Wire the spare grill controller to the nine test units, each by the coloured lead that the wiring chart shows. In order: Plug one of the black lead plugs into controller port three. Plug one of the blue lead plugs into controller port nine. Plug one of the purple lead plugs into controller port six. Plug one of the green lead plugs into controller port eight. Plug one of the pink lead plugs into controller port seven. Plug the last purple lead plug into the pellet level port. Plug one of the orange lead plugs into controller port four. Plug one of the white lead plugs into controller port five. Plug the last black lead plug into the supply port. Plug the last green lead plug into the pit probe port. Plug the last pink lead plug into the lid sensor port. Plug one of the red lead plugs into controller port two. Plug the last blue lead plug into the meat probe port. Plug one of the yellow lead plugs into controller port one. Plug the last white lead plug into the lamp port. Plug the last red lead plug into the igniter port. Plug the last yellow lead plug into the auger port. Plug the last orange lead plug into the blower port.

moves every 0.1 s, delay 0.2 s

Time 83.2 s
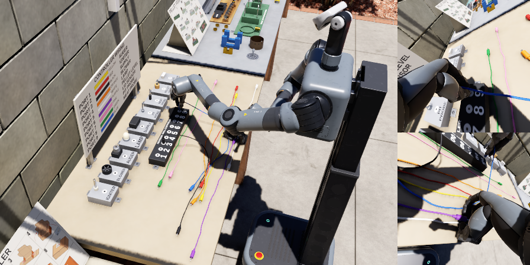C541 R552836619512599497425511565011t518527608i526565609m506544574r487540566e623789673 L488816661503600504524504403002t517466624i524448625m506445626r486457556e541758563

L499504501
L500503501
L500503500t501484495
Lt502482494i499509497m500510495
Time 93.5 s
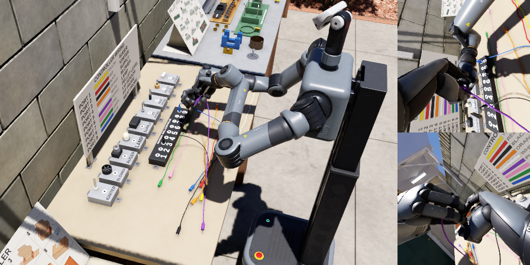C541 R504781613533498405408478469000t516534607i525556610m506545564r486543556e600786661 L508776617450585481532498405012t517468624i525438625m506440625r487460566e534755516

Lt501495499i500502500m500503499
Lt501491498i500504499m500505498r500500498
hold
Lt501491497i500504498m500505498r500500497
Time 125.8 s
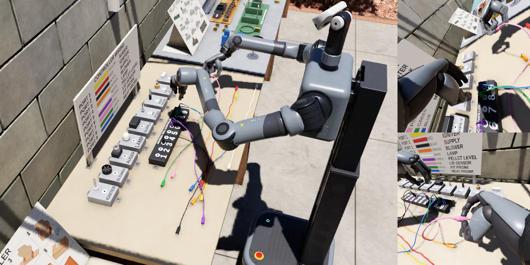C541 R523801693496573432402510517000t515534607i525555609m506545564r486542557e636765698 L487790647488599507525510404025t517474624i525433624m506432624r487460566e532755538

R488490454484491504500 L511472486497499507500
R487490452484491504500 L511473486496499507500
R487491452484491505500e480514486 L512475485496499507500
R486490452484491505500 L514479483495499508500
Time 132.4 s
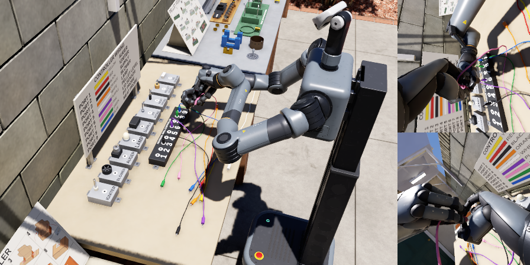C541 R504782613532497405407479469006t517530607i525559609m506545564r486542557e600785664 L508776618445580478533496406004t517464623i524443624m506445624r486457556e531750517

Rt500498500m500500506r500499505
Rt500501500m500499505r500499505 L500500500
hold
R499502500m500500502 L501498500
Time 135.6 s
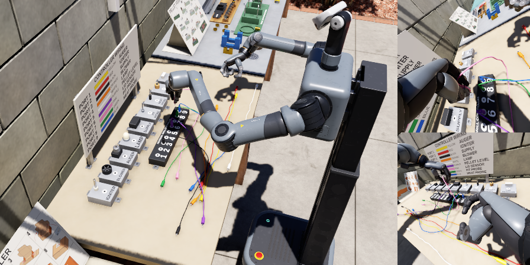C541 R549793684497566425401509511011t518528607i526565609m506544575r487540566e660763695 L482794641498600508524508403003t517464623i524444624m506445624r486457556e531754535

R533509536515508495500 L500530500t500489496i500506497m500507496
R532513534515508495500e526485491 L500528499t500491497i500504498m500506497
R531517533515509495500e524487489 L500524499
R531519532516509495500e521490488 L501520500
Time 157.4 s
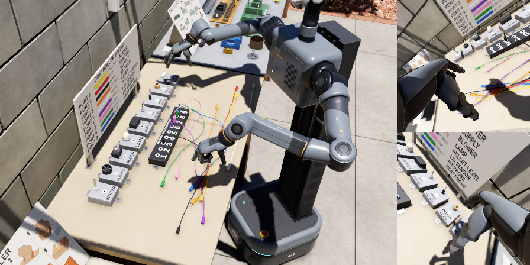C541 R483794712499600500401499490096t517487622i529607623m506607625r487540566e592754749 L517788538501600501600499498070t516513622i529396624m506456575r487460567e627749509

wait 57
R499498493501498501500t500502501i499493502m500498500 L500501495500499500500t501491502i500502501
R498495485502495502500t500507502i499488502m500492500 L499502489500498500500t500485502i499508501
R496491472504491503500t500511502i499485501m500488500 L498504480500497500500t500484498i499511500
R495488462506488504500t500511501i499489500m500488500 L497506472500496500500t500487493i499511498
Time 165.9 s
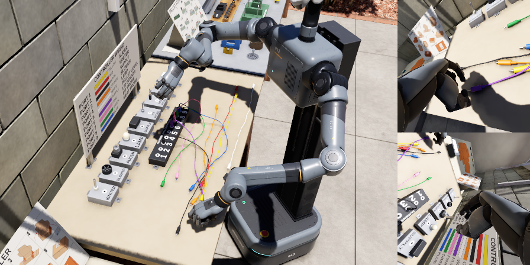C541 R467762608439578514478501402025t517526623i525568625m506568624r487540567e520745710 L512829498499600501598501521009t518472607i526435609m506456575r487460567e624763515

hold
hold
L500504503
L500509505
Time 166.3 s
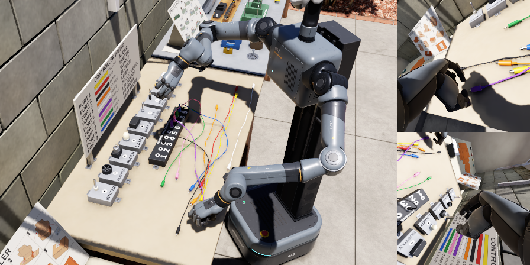C541 R467762609439578515478501402025t517526623i525568625m506568624r487540567e520745710 L512828498499600501598501522009t518472607i526435609m506456575r487460566e624763515

L501514507500501501500
L501515507499501501500
L501514504
L501511501
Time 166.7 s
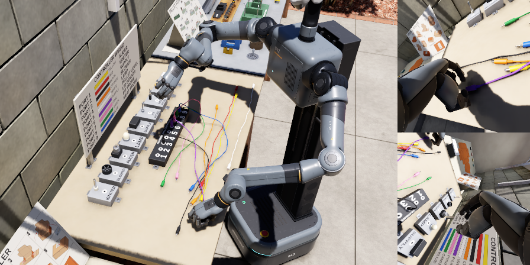C541 R467762609439578514478501402025t517526623i525568625m506568624r487540567e520745710 L512833500498600501598501521009t518472607i526435609m506456575r487460566e624765517

L500507500
L500505500
hold
hold
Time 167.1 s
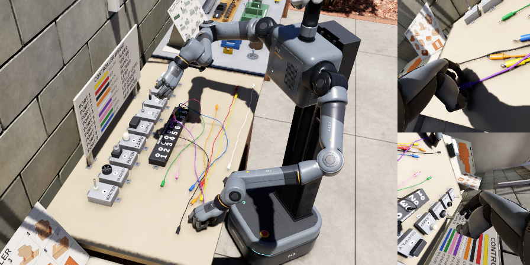C541 R467762609439578514478501402025t517526623i525568625m506568624r487540567e520745710 L513837501498600500598502521009t518472607i526435609m506456575r487460566e624767518

Lt500496501i500505500
hold
Li500505500
Li500505500
L500501500i500505500
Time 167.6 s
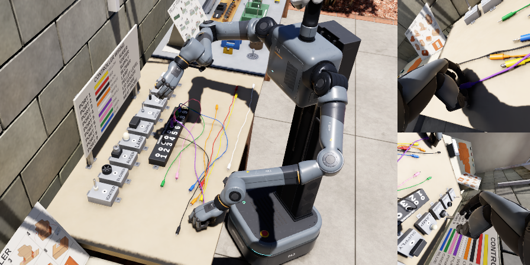C541 R467762609439578514478501402025t517526623i525568625m506568624r487540567e520745710 L513837501498600500598502521005t518469607i525439609m506456575r487460566e624767518

Lt500501500i500501500
Lt500500499i500501498m500500499
Lt501498499i500502498m500500497r500500497
hold
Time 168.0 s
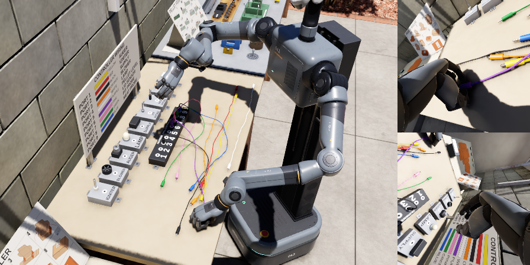C541 R467762609439578514478501402025t517526623i525568625m506568624r487540567e520745710 L513837501498600500598502521002t517469607i525443609m506456575r487460566e624767518

Lt500497499i499504499m500500497r500500497
L500501500m500500497r500500497
Lm500500497r500500497
Lt501496500m500500497r500500497
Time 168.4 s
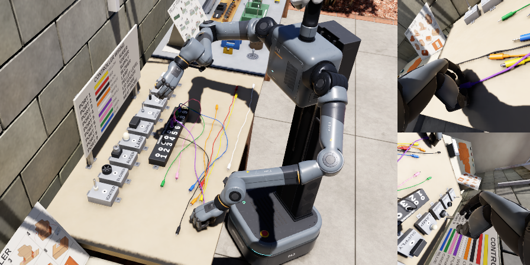C541 R467762609439578514478501402025t517526623i525568625m506568624r487540567e520745710 L513837501498600500598502521002t518468607i525443608m506456572r487460563e624767518

Lm500500497
Lt501497500m500500497r500499498
hold
hold
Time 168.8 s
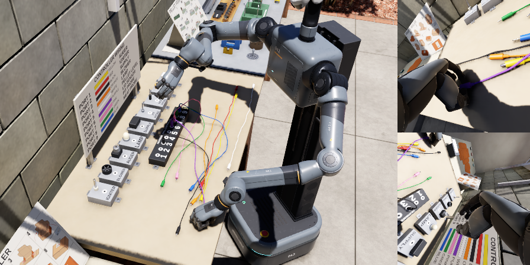C541 R467761609439578514478501402025t517526623i525568625m506568624r487540567e520745710 L513837501498600500598502521001t517468607i525444609m506456568r487460560e624767518

R504500497 L500497499t501494498i500506497m500500499r500499499
R509499493 L500492499501500500500t501490496i499509495
R516498488 L499483499504501500500i499510495m500499498r500499499
R522498484 L499477501506502501500t502489496r500499499
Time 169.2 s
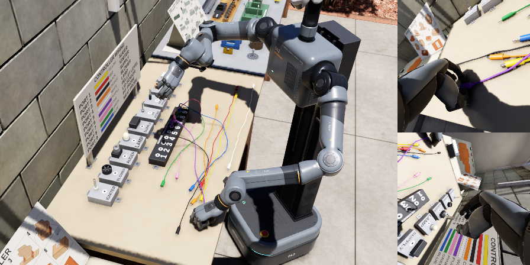C541 R468762608439578514478501402025t517526623i525568625m506568624r487540567e520745710 L513836501498600501598501521001t517467607i525444609m506456566r487458558e624767518

R526497481 L499473505510503501500i499510495
R527498480 L499472510514505501500m500500499
R527498480 L497472516516506501500i499510494r500500499
R526498480 L496475523517506501500
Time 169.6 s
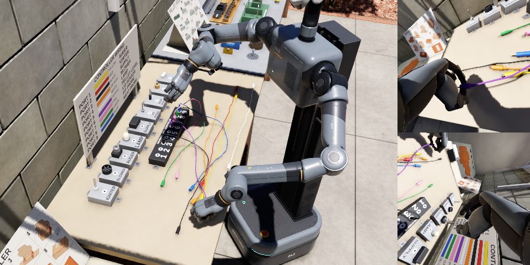C541 R478761601439578514478501402025t517526623i525568625m506568624r487540567e518747704 L512826503497599512598500518000t516466607i525445609m506455564r486457557e625762515

R526498480 L495476527517505501500
R527497480500499500500 L495476528517505501500
R527498481 L495476528517506501500
R524498482 L495477528518506502500
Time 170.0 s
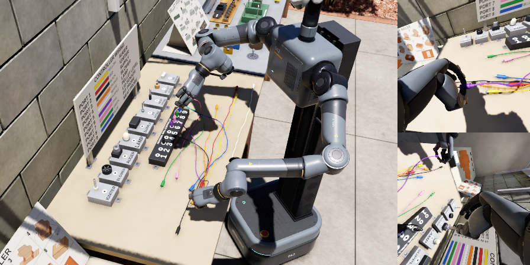C541 R490760592439578514478501402025t517526623i525568625m506568624r487540567e515748695 L511815514497593537600499509000t516466607i525445609m506455564r486457556e624758513

R517499487 L495477528518506502500
R511499492 L495477528517506501500
R505499496 L494478529517505501500
L494480531518505501500
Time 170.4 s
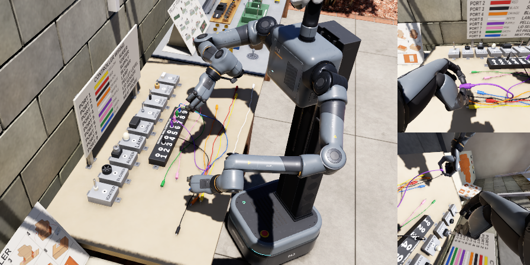C541 R499759585439578514479501402025t517526623i525568625m506568624r487540567e514749686 L508804527499580560600501500000t516466607i525445609m506455564r486457556e621760514

L494483532517506501500
L494486534517506501500
L493488536518506501500
L493489537518505502500
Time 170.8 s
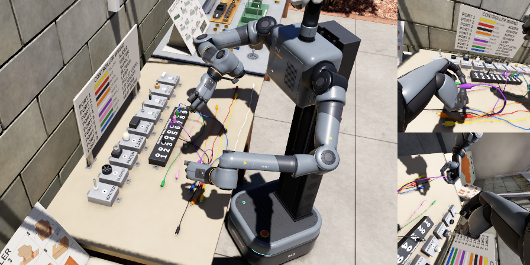C541 R500759585439578514479501402025t517526623i525568625m506568624r487540567e514749684 L506795541504563578600504492000t516466607i525445609m506455564r486457556e616763517

L493489538517505502500e488512513
L494490538517506501500e486511514
L493490538517506501500e485513516
L493490538517505501500
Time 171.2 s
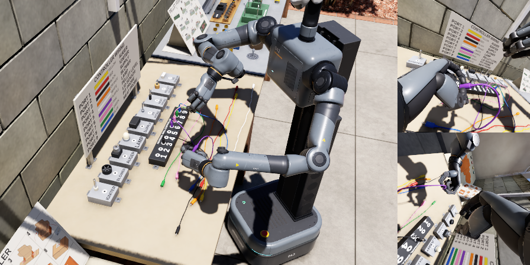C541 R500759585439578514479501402025t517526623i525568625m506568624r487540567e514749684 L503790558509541591598509486000t516466607i525445609m506455564r486457556e611769522

L493490539517505502500
L493490539517505502500t504490496
L493490538516506501500
L494491534515505501500
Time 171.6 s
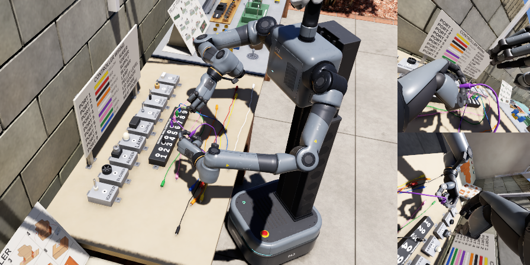C541 R500759585439578514479501402025t517526623i525568625m506568624r487540567e514749684 L500784575517516597597517481000t516466607i525445609m506455564r486457556e604775530

L495493526512503501500
R501500500 L497496516507502501500
L499497507503501500500
L500499502
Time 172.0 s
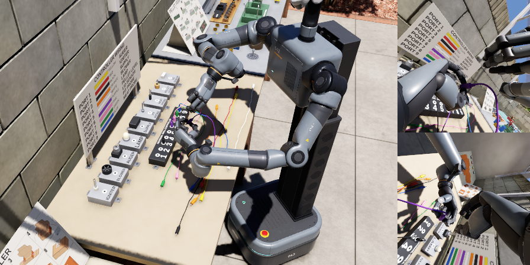C541 R500759585439578514479501402025t517526623i525568625m506568624r487540567e514749684 L497780588523497597595522478000t516466607i525445609m506455564r486457556e598780540

L501500500
hold
hold
hold
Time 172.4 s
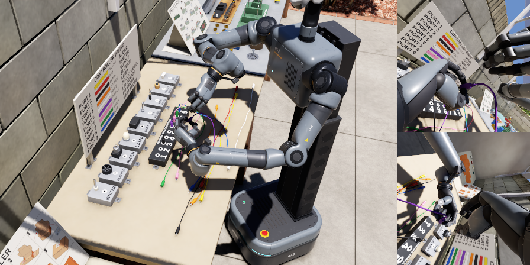C541 R500759585439578514479501402025t517526623i525568625m506568624r487540567e514749684 L497779589524495597595523478000t516466607i525445609m506455564r486457556e597780541

hold
hold
hold
hold
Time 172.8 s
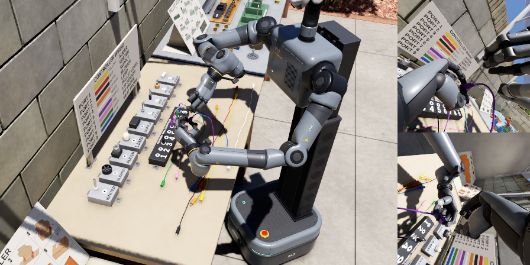C541 R500759585439578514479501402025t517526623i525568625m506568624r487540567e514749684 L497779589523496597595523478000t516466607i525445609m506455564r486457556e597780541

hold
hold
hold
R499506500
R499513500
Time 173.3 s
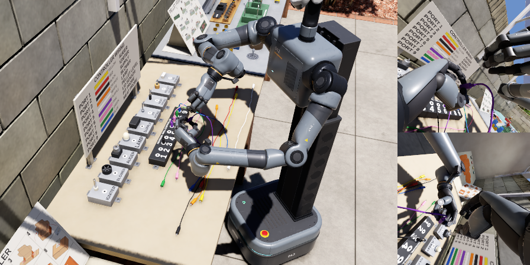C541 R500759585439578514479501402025t517526623i525568625m506568624r487540567e514749684 L497779589523496597595523478000t516466607i525445609m506455564r486457556e597780541

R498520501500501499500
R497524501
R498524501501501500500
R499521500
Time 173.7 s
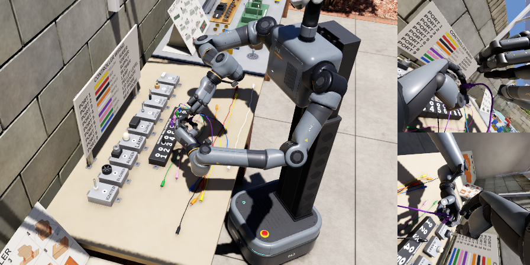C541 R500764585439578514479501402025t517526623i525568625m506568624r487540567e515752685 L497779589523496597595523478000t516466607i525445609m506455564r486457556e597780541

R500517499
R502512499
R503508500
R502506500
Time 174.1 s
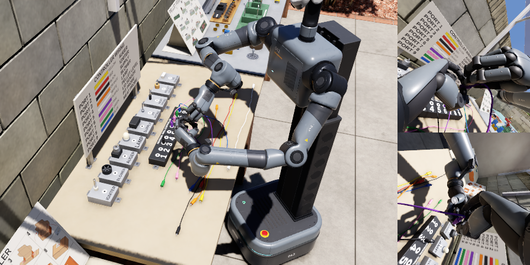C541 R499774585439578516478502403025t517526623i525568625m506568624r487540567e517755687 L497779589523496597595523478000t516466607i525445609m506455564r486457556e597780541

R501503500
hold
hold
Rt500502500i500496499m500498500
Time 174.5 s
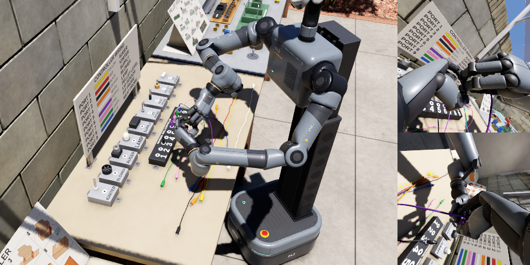C541 R500776585439578515478502402025t517526623i525568625m506568624r487540567e517757687 L497779589523496597595523478000t516466607i525445609m506455564r486457556e597780541

Rt500504500i499494499m500496500
Ri500495500m500495500
Rt500503500i500497500m500495500 Lt504490495i499511493
R499500500t500503500i500496500m500495500
Ri500496500m500495500
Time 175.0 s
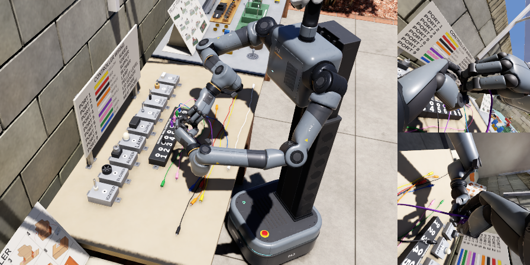C541 R500776585439578515478502402018t517529623i525563624m506564624r487540567e517757687 L497779589523496597595523478000t516466607i525445609m506455564r486457556e597780541

Rt500503500i500496500m500495500
Rt500503500i500496500m500495500
Rt500499500i500495500m500495500
Ri499495500m500495500
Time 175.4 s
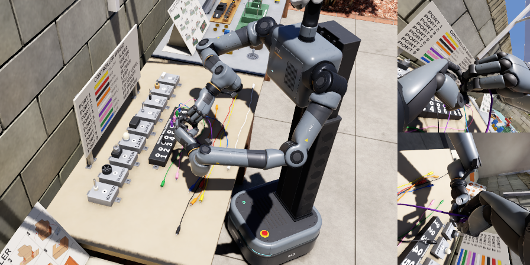C541 R499776585439578515478502402010t517532623i525559625m506558625r487540567e517756687 L497779589523496597595523478000t517466607i525445609m506455564r486457556e597780541

Ri499494499m500500499
R500500501t500508498i500497498m500498498
Rt501515496i500495497m500495497r500500497
Rt502519494i499491496m500491496
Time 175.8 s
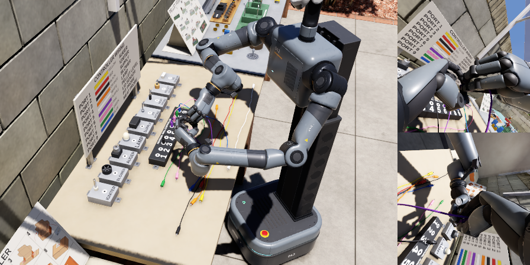C541 R499776585439578515478502402008t517531623i524556625m506554625r487540567e517756687 L497779589524496597595523478000t517466607i525445609m506455564r486457556e597781541

Rt502516495i499490496r500500497
Rm500490495r500500497
Ri499490496r500500497
Rr500500497
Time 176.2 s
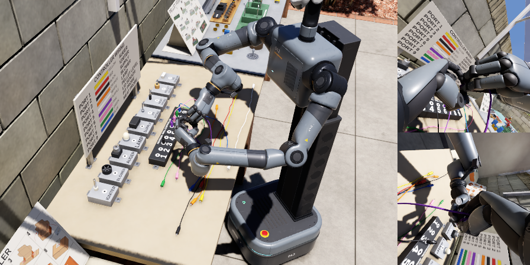C541 R499776585439578515478502402004t517535623i524556624m506555624r487540563e517756687 L497779589523496597595523478000t517466607i525445609m506455564r486457556e597781541

Rr500500497
hold
Rr500501498
hold
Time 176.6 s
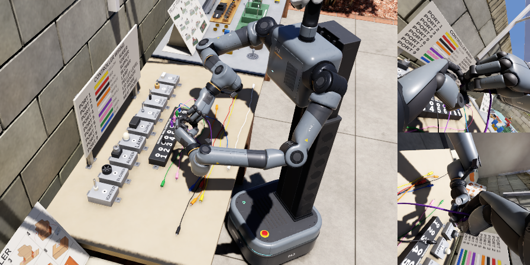C541 R499776585439578515478502402004t517535623i524556624m506554624r487540559e517756687 L497779589523496597595523478000t517467607i525445609m506455564r486457556e597781541

hold
Rr500501499
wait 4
Lt502495498i499506497
Lt499500500i500501500
Lt500501500i500499500
Lt500501500i500498500
Lt501502499i500498499
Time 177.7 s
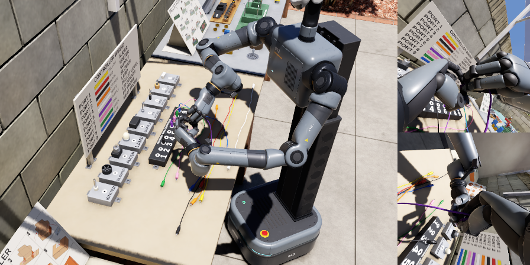C541 R499776585439578515478502402004t517535623i524556624m506554624r487542557e517756687 L497779589523496597595523478001t516467607i525444609m506455564r486457556e597781541

Lt501503499i500497499
Lt501506500i501492500m500501504r500501504
Lt501506501i501492500m500500506r500501505
Lt501505500i500495500m500500506r500501505
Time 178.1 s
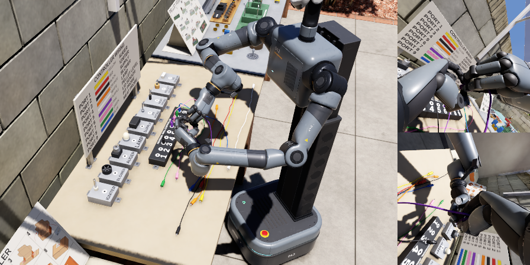C541 R499776585439578515478502402003t517535623i524555624m506554624r487542557e517756687 L497779589523496597595523478005t516470607i525442609m506455564r486457556e597781541

Lt501503500i500499500m500500506r500501505
Rt500512496i499493498m500492496r500501499 Lt501502500i500501500m500501505r500501505
Rt500509497i500494498m500493497 L500500500t501501500r500501504
R501498500 L498502500t501500500m500500502
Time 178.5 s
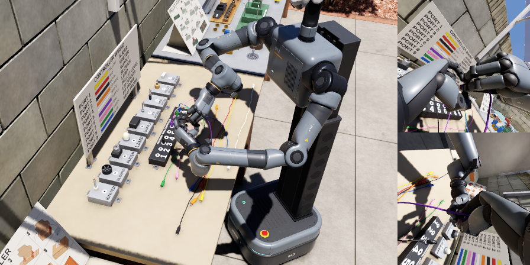C541 R499776585439578515478502402003t517535623i524555624m506554624r487542557e517756687 L497779589523496597595523478014t517476607i526434609m506456571r487459562e597781541

R503496499t500510497 L496504499t501499500
R504495499i500495498 L494505493t500498500
R504496499 L492506483t499497500
R502497499 L492505478t499496500
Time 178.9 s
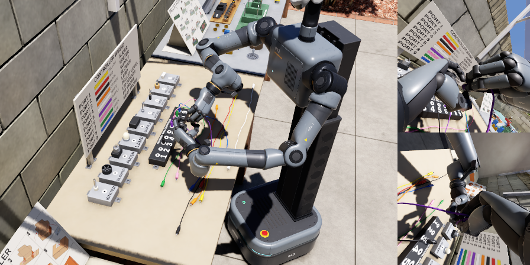C541 R500775585439578515478502402004t517534623i524555624m506554624r486543556e517756687 L496780589524496597595523478014t518476608i526435609m506456574r487460566e596780542

L493503478
L495502484
hold
R501500501t500512496m500493496
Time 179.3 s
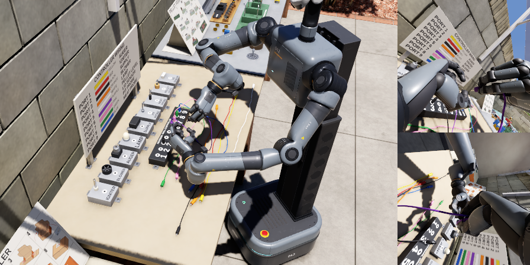C541 R501774584439578515478502402004t517534623i524555624m506554624r486543556e517756686 L493782580523496597595523478010t517473608i526435609m506456575r487460566e591777541

hold
Rt500513496
hold
R499500504500500499500t501513496i500494498m500492496 L500500498499500501500
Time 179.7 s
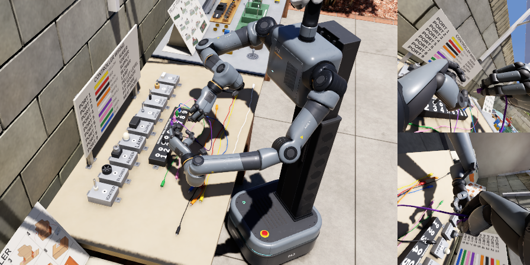C541 R501774585439578515478502402004t517534623i524555624m506554624r486543556e517756686 L492783579524496597595523478010t517472608i526435609m506456575r487460566e590776541

R497500511499500498500t501514496 L501501495497500501500
R493501522499500497500e504496526 L502501490493499501500e502494489
R489502534498500495500t501514495e507492541 L502502485489499501500
R487503544498500493500e513492552 L503503481486499502500
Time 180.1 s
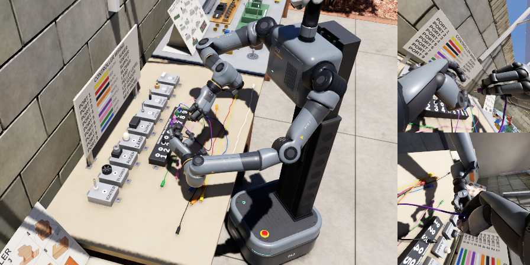C541 R500774587441579515478502402003t517534623i524555624m506554624r486543556e517756689 L493783577523498597595523478010t517472608i526435609m506456575r487460566e590775541

R486503548498499493500t501515495i499493497m500491495e519489556 L503504480485499503500
R485503549498499493500e523483556 L503504479485498503500
R485503549498500493500e526476554 L503504479485498502500
R485504549498500492500 L504504479484498502500
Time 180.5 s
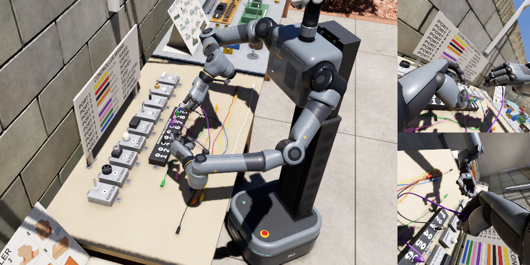C541 R496776601447584513478501402003t517535623i524555624m506554624r486543556e522752710 L494785571522514597595521475010t517472608i526435609m506456575r487460566e592771534

R485504549498499492500 L503503479484499502500
R485504549498499493500 L503504479484499502500
R484503549498500493500 L503504479485498503500
R484504549498500492500e530439522 L504504479485498503500
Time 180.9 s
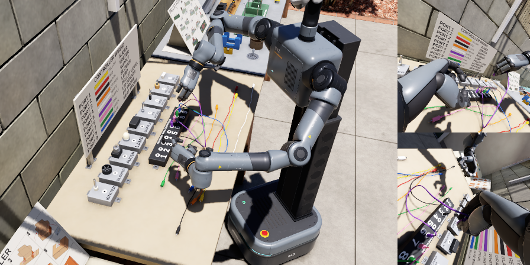C541 R488778626459591509480500402003t517535623i524555624m506554624r486543556e535740732 L495788560518540590595517473010t517472608i526435609m506456575r487460566e595767528

R485504548498500492500e527433511 L504505479484498502500
R485504548498500493500e523436500 L503505479484498502500
R485505549498500493500 L503505479485499502500
R484507550498500492500 L503505480485499502500
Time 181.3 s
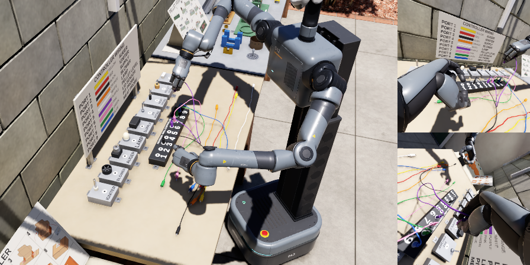C541 R481779647469595505480499402003t517535623i524555624m506554624r486543556e547715741 L496791551514560579595514472010t517472608i526435609m506456575r487460566e599764523

R485509549497499492500 L503506481484498503500
R485510548497499492500 L503509482484498503500
R486510548498499492500 L503513482485499502500
R487511547498499492500 L503516483485499502500
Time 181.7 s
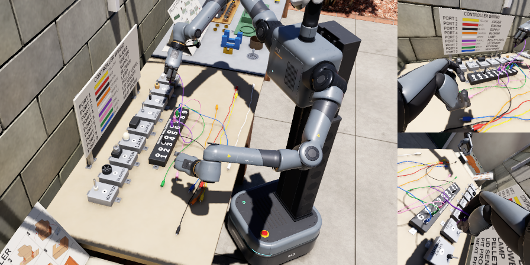C541 R474782669478598502480497402003t517535623i524555624m506554624r486543556e553700739 L498794541510577563595511471010t517472608i526435609m506456575r487460566e603761519

R486512547498499493500 L503519483484498502500e509496494
R486512547498499493500 L503521483484498502500e509496495
R487513546498500493500 L502521484485498503500
R489518538499500494500 L502521485485498503500
